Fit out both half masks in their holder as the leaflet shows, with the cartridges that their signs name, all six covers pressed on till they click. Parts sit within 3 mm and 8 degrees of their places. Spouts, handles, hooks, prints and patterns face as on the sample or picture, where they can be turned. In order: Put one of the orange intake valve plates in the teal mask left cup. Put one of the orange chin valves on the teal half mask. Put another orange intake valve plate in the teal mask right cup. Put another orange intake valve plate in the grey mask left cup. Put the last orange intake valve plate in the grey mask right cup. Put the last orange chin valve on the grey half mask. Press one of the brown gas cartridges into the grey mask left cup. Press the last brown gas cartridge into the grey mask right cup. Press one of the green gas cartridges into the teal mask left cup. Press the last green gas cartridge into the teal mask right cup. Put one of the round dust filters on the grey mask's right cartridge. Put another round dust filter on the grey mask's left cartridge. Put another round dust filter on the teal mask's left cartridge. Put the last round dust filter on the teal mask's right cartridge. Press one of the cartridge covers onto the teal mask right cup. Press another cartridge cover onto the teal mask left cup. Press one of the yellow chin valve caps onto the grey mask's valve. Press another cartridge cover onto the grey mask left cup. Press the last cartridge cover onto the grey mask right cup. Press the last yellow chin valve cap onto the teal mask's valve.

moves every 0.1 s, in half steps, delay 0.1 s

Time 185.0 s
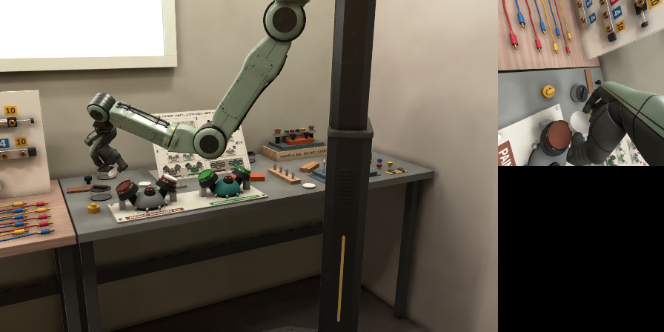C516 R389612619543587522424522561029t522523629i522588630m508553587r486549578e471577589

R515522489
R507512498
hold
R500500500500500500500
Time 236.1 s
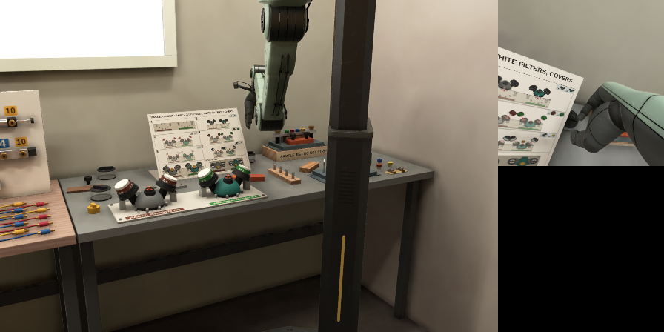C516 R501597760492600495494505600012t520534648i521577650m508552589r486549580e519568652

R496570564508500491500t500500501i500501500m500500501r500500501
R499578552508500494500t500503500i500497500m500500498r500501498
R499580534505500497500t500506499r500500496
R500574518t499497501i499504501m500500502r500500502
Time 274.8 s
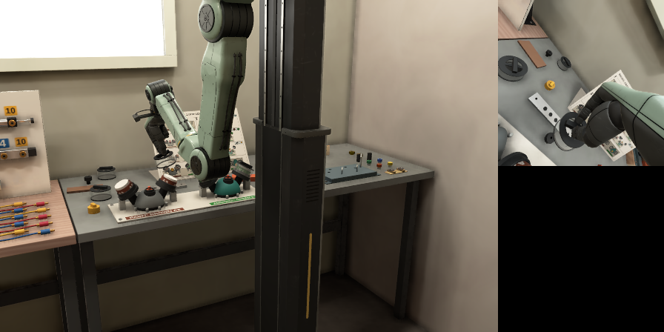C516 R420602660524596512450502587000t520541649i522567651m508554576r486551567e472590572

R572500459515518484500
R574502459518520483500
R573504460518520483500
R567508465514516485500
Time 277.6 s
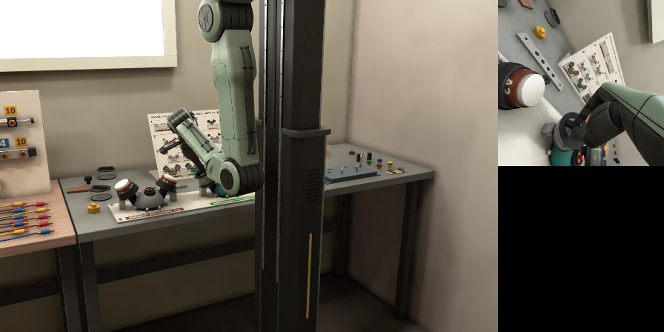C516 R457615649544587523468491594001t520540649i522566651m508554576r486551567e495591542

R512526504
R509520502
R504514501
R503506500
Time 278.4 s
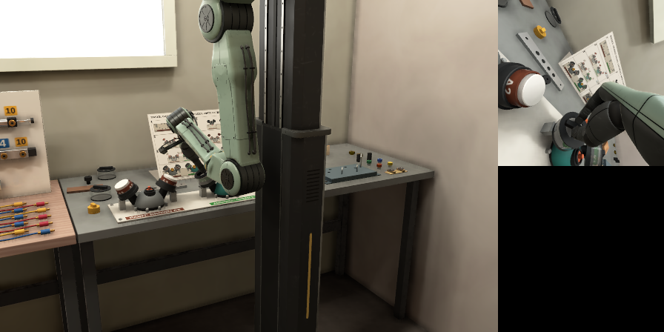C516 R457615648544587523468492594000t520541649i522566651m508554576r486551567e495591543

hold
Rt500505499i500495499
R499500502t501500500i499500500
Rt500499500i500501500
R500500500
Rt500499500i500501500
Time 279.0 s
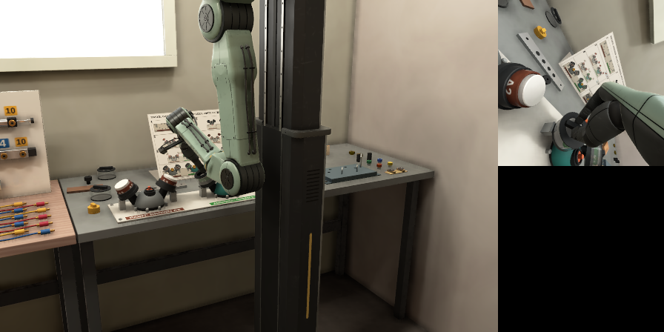C516 R457615648545587523468492594003t520539650i522568651m508554576r486551567e495591543

Ri500501500
R498498499t500495499i500505499m500500501r500500501
R498496499t500493499i499511498m500500502r500498506
R494488498i499510499m500499508
R484480495t500502500i499502500m500499506r500499506
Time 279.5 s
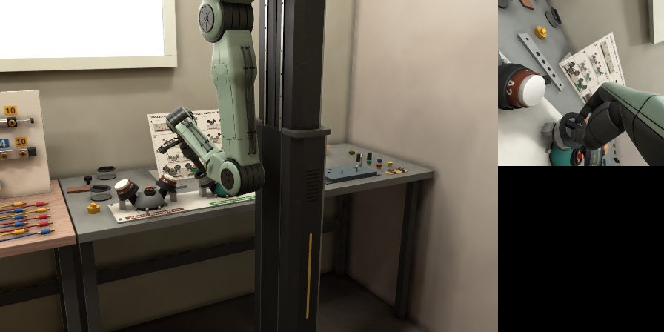C516 R457614648545587523468492594009t520535649i522573650m508554576r486551569e495591543

R460482497498496499500t500505500m500499509r500499507
R437486500496492499500t500505500i500496500
R423494502489484501500i500498500m499500506
R419500501483476502500r500500502
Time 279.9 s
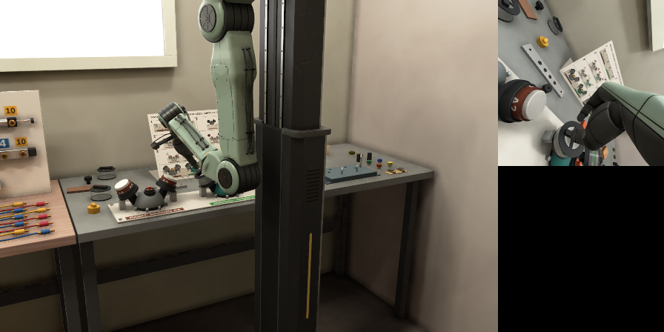C516 R448611647544587523465493593008t520537649i521575650m508552586r487549578e492592549

R429502501482470501500r500500501
R439502501480468503500
R447502500480468503500
R450502500482466504500
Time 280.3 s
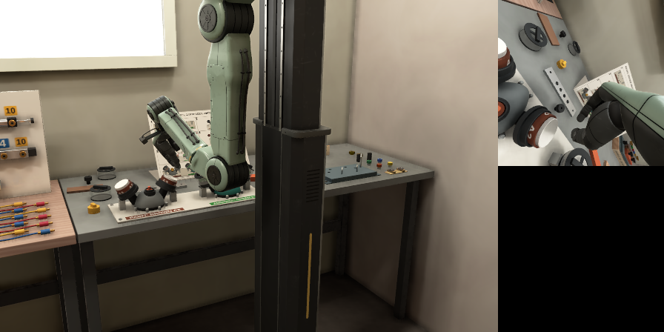C516 R434611648540589520449504586007t520537649i521574650m508552589r487548580e484592557

R451502498482466504500
R451500498482468504500
R450502497484468505500
R449502494484466505500
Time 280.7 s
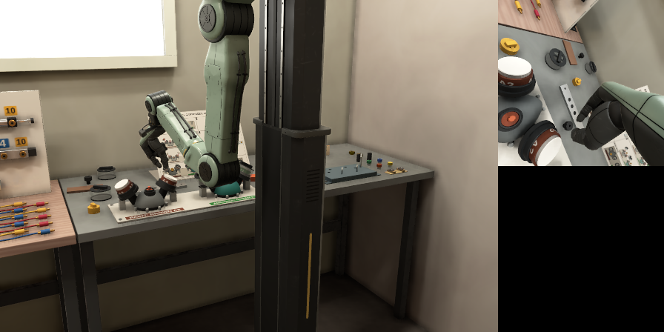C516 R420611647533593517426514566007t520538649i521574650m508552589r487548580e478592564

R450502492484466505500
R453502492485466506500
R453502489485466506500
R451502488486466505500
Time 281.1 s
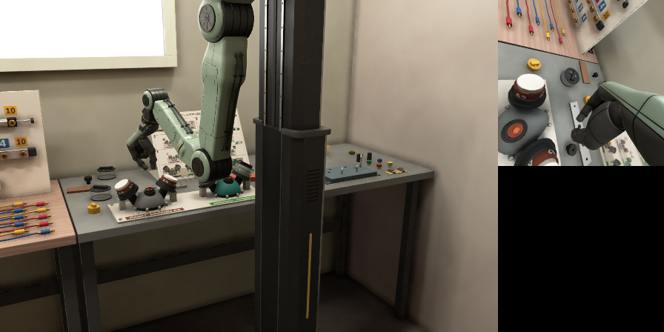C516 R409612645526596513411518542007t520538649i521574650m508552589r487548580e472590571

R451502485488466506500
R453502482487466507500
R455504480487466507500
R456504479490466507500
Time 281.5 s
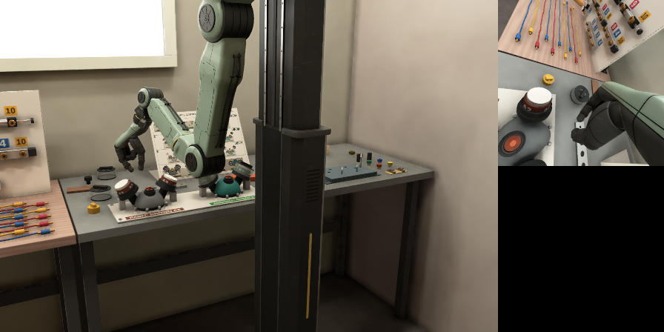C516 R398613642519598510403518515007t520538649i521574650m508552589r487548580e467588577

R458506476490466507500
R458506473490466507500
R459508471491464508500
R463510469491464508500
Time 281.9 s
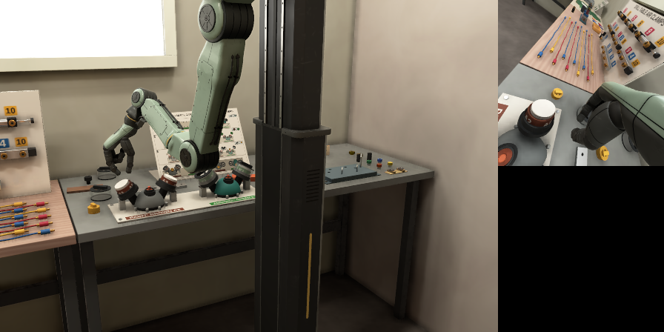C516 R388614636513599506402513487007t520538649i521574650m508552589r487548580e462586582

R464512468491466508500
R462514464491466508500
R461520455493464510500
R458524450494466508500
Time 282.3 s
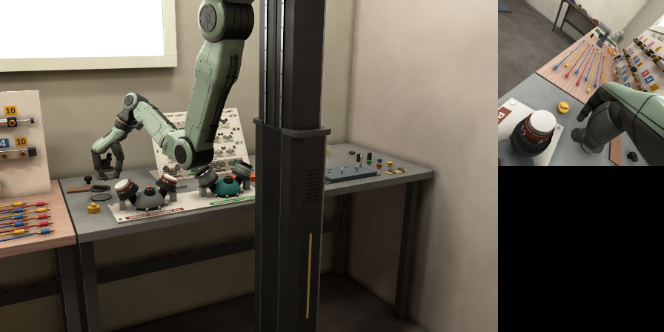C516 R379617629506600502408506460007t520538649i521574650m508552589r487548580e458584585

R460534447495474506500
R463538449498484506500
R477536465
R489528481499498502500
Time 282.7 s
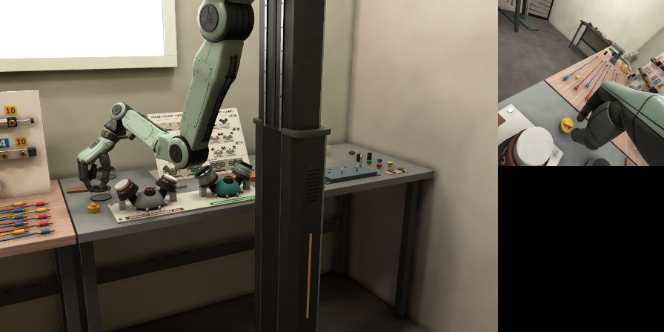C516 R371623619501600500418501443007t520538649i521574650m508552589r487548580e454584583

R498516493
hold
hold
hold
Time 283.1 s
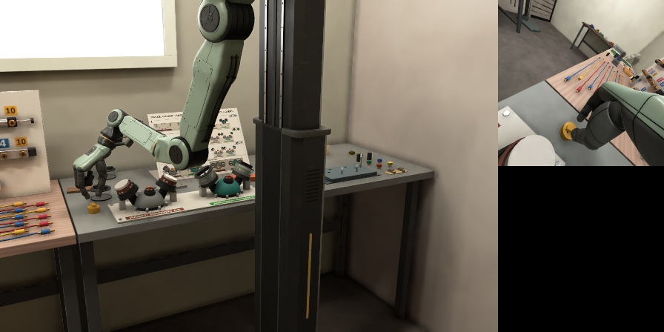C516 R368628615500600499419500441007t520538649i521574650m508552589r487548580e455584582

R500510500
R500522500
R500528500
R500528500t500501500i500499500
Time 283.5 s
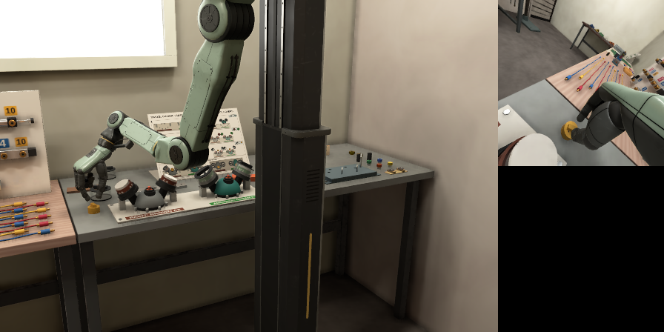C516 R368630615500600499419500441007t520538649i521574650m508552589r487548580e455584582

R500524500503500500500t499505500i500496500
R500514500i500495500
R501506498t499505500i500495500
R501504498t500504500i500495500
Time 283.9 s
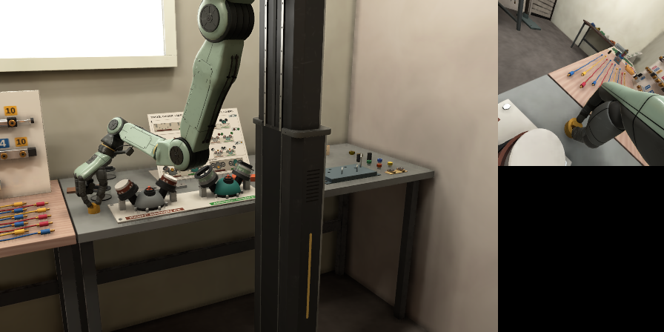C516 R368635615500600500419500441003t520540649i521572650m507552589r487548580e455584581

R500504500t501500500i501494500
Rt501503499i501496499
Rt501507497i501493497m501500497r500500497
Rt501511497i501494497m501500496r500500496
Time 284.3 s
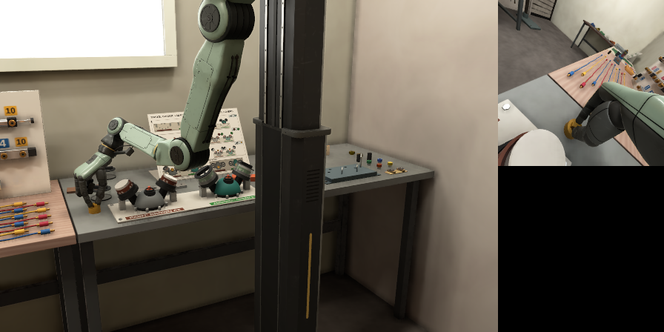C516 R368635615500600500419500441000t519541649i522568651m507552589r487548580e455584581

R500498500t501511497i501493497
R500492500m500500496r500500497
R500480500t501509498i502491498m500500496r500500497
R500468500
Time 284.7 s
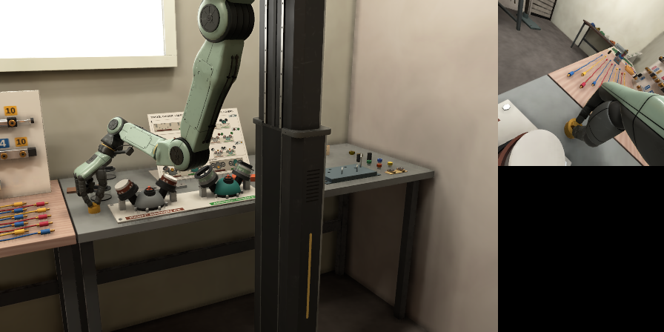C516 R368635615500600500419500441000t519543648i522569650m508553585r487549575e455584581

R500464500i501491497m500500496r500501497
R500470500
R500484500m500500496r500501497
hold
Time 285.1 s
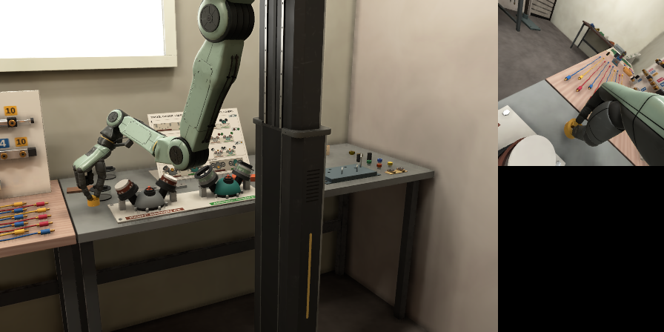C516 R368628615500600501419500441000t519543649i522569650m508553580r487549572e455584582

Rm500501497r500501497
hold
R502498501
R504488501500502500500r500501499
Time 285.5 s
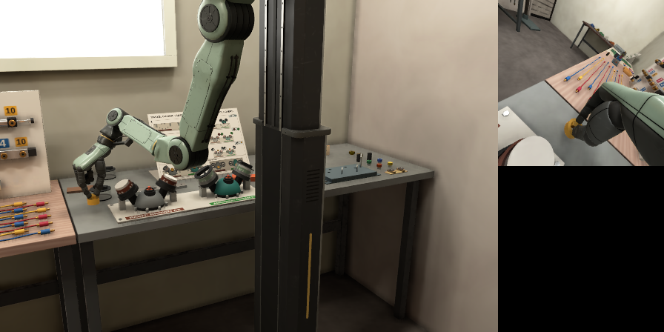C516 R368627615500600501419500441000t519543649i522569650m508554577r486550568e455584582

R507476500500504500500
R516462499500510500500
R522452501500518500500
R523452503498528499500
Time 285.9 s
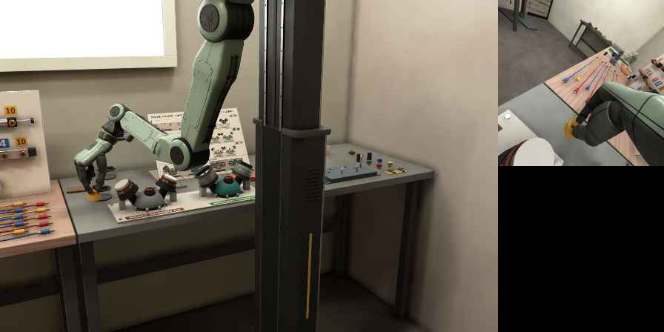C516 R370622615500600501417500445000t519543649i522569650m508554576r486551568e456585581

R522458501498534499500
R520466500500536500500
R519470502500536500500
R519470502500536500500
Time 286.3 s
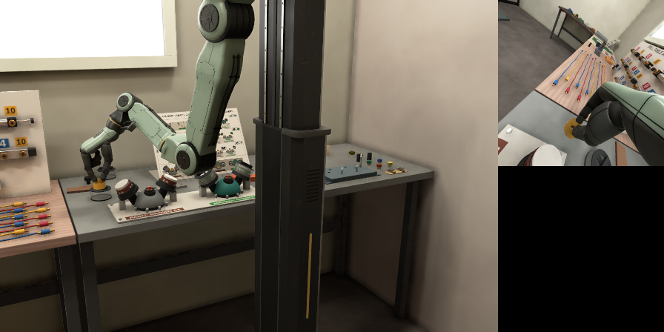C516 R375613615500600500406500467000t519543649i522569650m508554576r486551568e461587577

R519472502500534500500
R522474501500534500500
R522472501500536500500
R522474501500536500500
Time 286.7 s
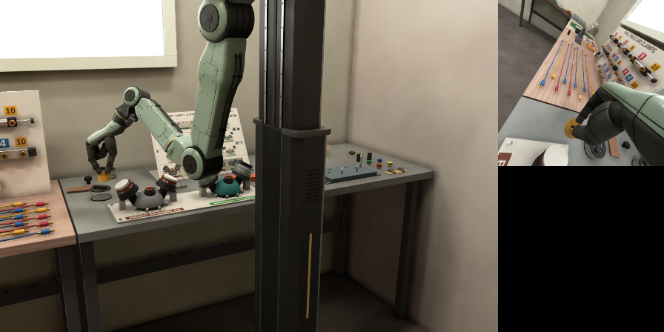C516 R379606616500600500400500494000t519543649i522569650m508554576r486551568e466589572

R523474503501536498500
R526478502501536498500
R527478501500536500500
R529482502500534500500
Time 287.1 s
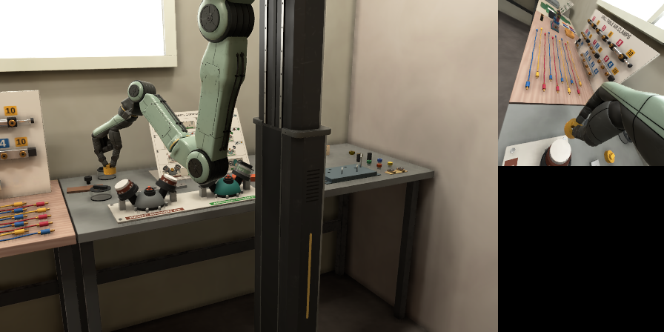C516 R385600616500600500402500522000t519543649i522569650m508554576r486551568e470590568

R530486503501534498500
R533490503501536498500
R534494501500536500500
R534498501500536500500
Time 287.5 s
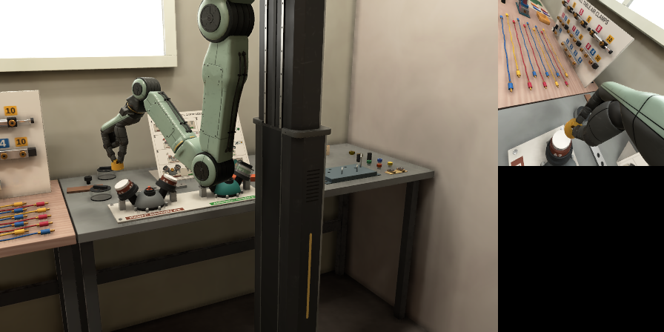C516 R392597617499600500412499548000t519543649i522569650m508554576r486551568e475591564

R533502503500536497500
R533508503500536497500
R533510503500536500500
R533512503500534500500
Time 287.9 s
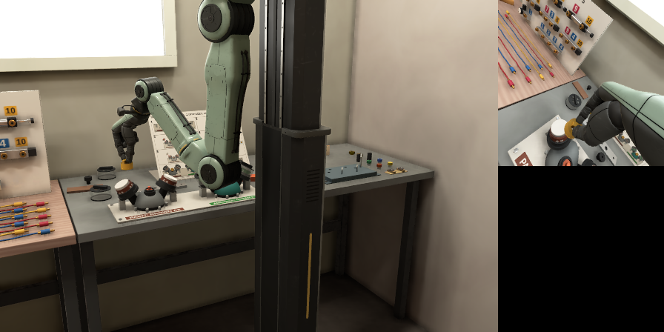C516 R399597617500600500429500571000t519543649i522569650m508554576r486551568e480592560

R533514503501534498500
R535520504501536498500
R538524504501534498500
R540534503501528498500
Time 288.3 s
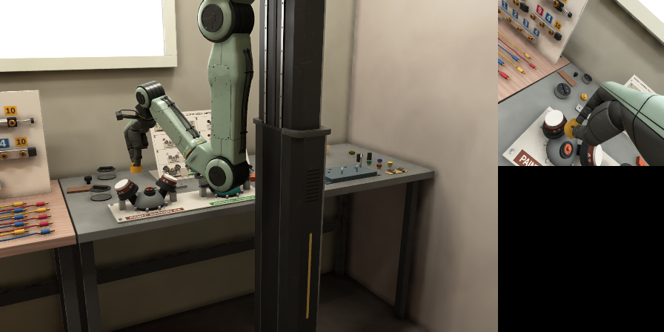C516 R407601618500600500451500587000t519543649i522569650m508554576r486551568e486592556

R540540503500522500500
R530536503500514500500
R517528501
R506516499
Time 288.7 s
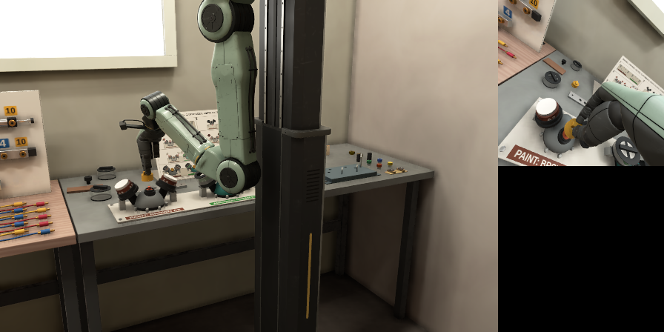C516 R415608619500600500467500594000t519543649i522569650m508554576r486551568e493592551

hold
hold
hold
R500508500
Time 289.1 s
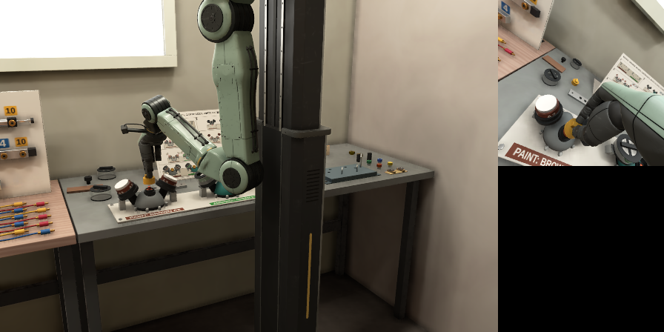C516 R416611619500600500467500594000t519543649i522569650m508554576r486551568e495591550

R500516500501498498500
R500522500
R500524500
R500518500
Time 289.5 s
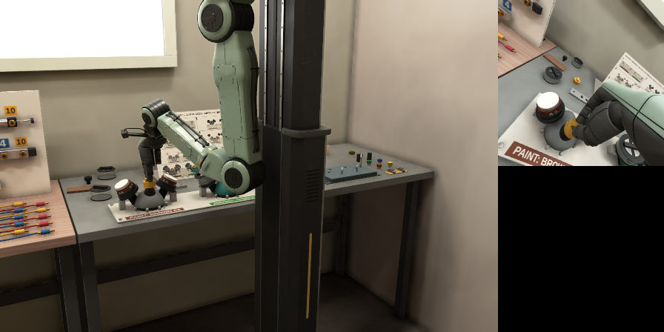C516 R416614619501600501466500594000t519543649i522569650m508554576r486551568e496591549

R500514500
R500514500
R500516500
R500520500
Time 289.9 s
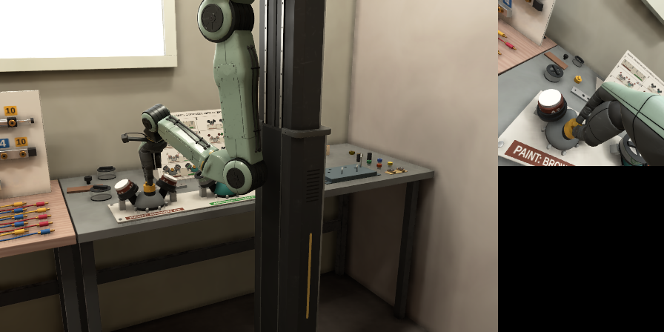C516 R416617619500600501466499594000t519543649i522569650m508554576r486551568e497591548

R500526500
R500530500
R502532501
R502532501
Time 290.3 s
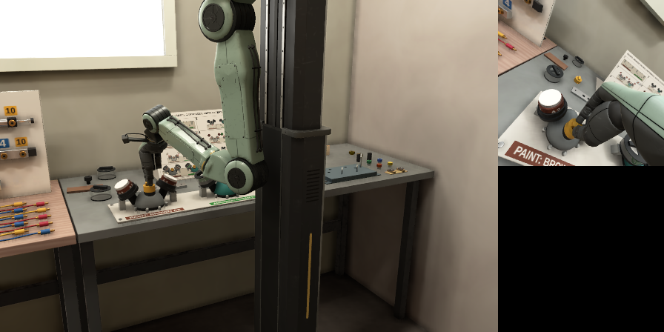C516 R416618619499600501466499594000t519543649i522568650m508554576r486551568e498591548

R500530500
R500524500
R500516500
R501508498
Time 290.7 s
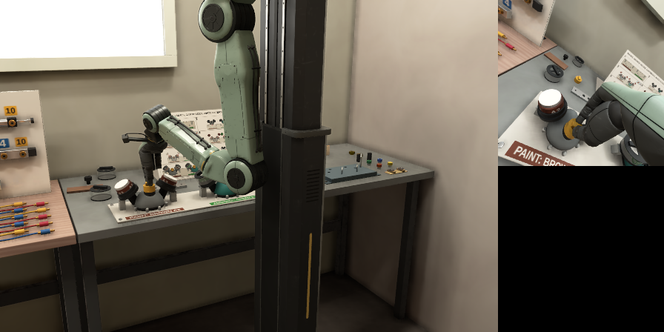C516 R416618619500600501466499594000t519543649i522568650m508554576r486551568e497591548

R501502498
hold
R500500500
hold
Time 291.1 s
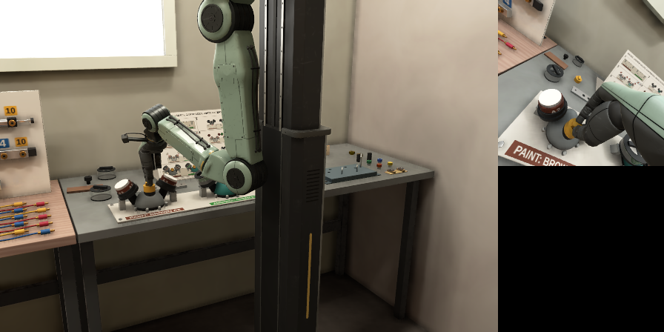C516 R416617619500600501466499594000t519543649i522569650m508554576r486551568e497591548

hold
Rt501504499i501496499
Rt500501500i500501500
R500498500t500499500
hold
Rt500499500i500500499
R500496500t500499500i500501500
R500486500t500495500i499505500m500500501r500500501
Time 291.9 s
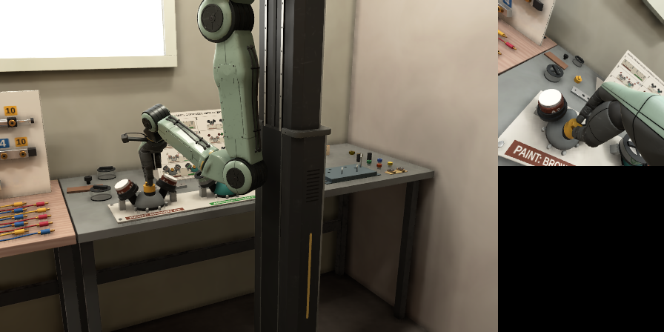C516 R416617619501600501466499594002t519541649i522570650m508554576r486551568e497591548

R496476502t500498499i499502500m500500502r500498504
R481472511500502500500t500496500i499504500m500500505r500499506
R463474522500506500500t500496500i499505500m500500506r500499506
R440480535500514500500m499499508r500499507
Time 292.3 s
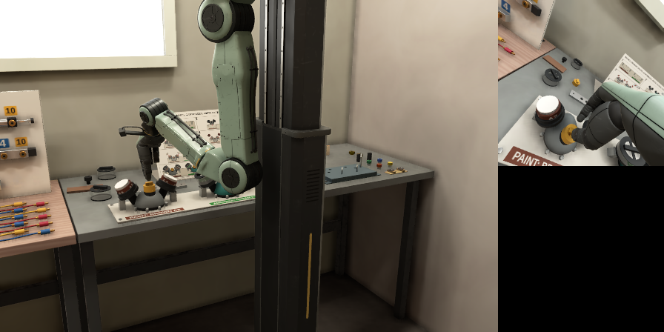C516 R413612621500600501468499595008t519537649i521575650m508554580r486550572e494592550

R426486544500524500500t501498500i500502500m499500505
R422490546500532500500r500499504
R423494544500534500500m500500503
R424500543500534500500
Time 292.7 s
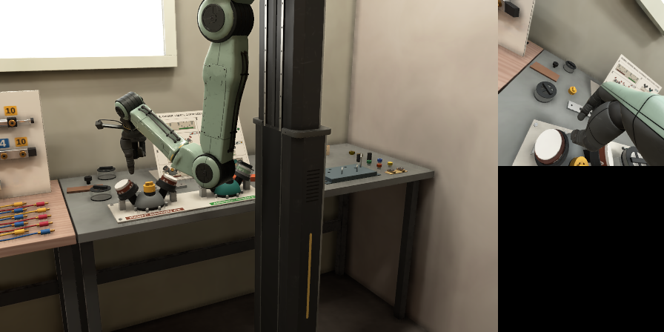C516 R397609630501600500487500599012t520535649i521578650m508553586r487549579e475591562

R426504544500536500500
R427510542500536500500m500500502
R427518542502534501500
R432526539502532501500
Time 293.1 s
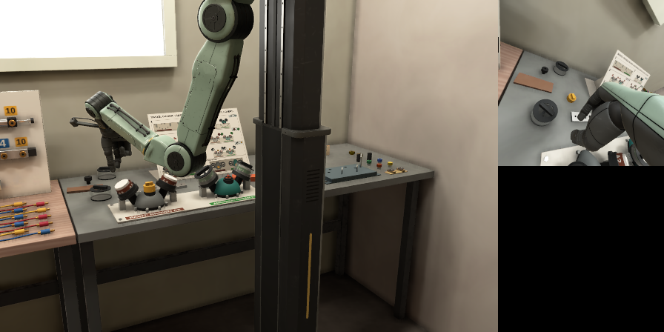C516 R380611640501600500515500599012t520535649i521578650m508553589r487549579e453586572

R436530537500528503500
R444536533500522503500
R454542528502514501500
R469540517502506501500
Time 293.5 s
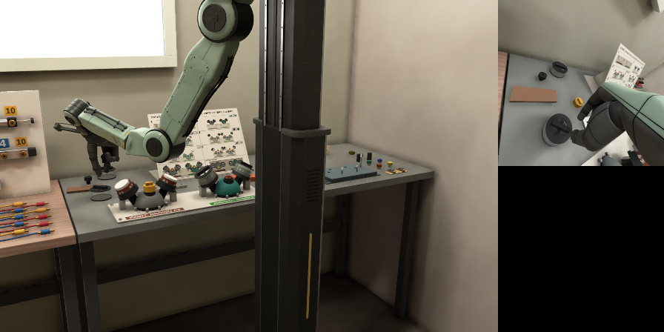C516 R367618648501600500534500594012t520535649i521578650m508553590r487549579e437577580

R485532506
R496520502
hold
hold
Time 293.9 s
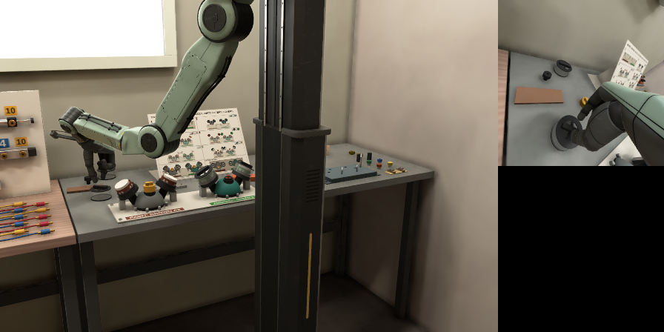C516 R364624650500600500536500593012t520535649i521578650m508553590r487549579e433574581

hold
R501510498
R501520498
R501526498
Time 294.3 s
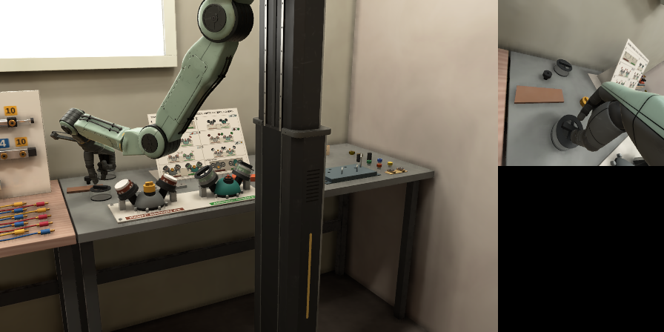C516 R364626650500600500535500593012t520535649i521578650m508553590r487549579e434575581

R501526498t500502500i500498500
R501522498t500505500i500495500
R500514500t500505500i500495500
R500508500t500505500i501495500
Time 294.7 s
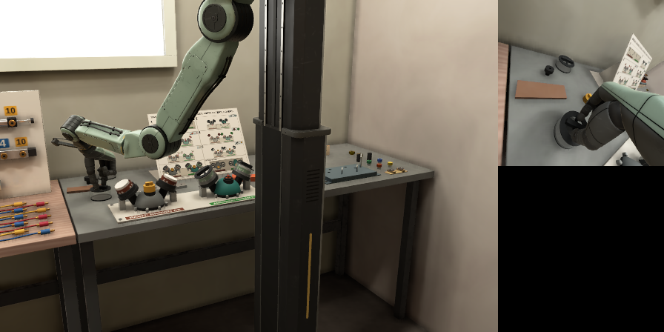C516 R364631649500600500535500594007t520538649i521575650m508553590r487549579e434575581

Rt500505500i501495500
Rt500504500i501495500
Rt499500500i500495500
Ri501494500
